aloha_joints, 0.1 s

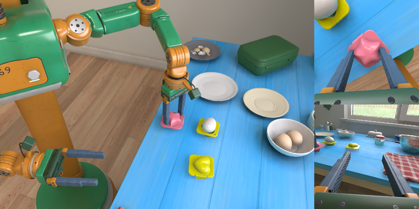R joints 23 25 -65 98 -143 -4 -6, 381 112 83, 49 87 1, 87 -49 0, 68. L joints 45 98 -57 104 -88 77 23, 271 397 42, 0 0 -100, 26 -97 0, 54. Torso joints 703. Camera 786 83 656, -66 32 -68, 44 90 0
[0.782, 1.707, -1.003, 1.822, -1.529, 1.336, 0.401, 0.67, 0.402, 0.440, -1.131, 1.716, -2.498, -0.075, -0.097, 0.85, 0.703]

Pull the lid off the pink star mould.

[0.810, 1.703, -0.952, 1.801, -1.513, 1.414, 0.385, 0.54, 0.401, 0.443, -1.131, 1.718, -2.498, -0.077, -0.097, 0.85, 0.703]
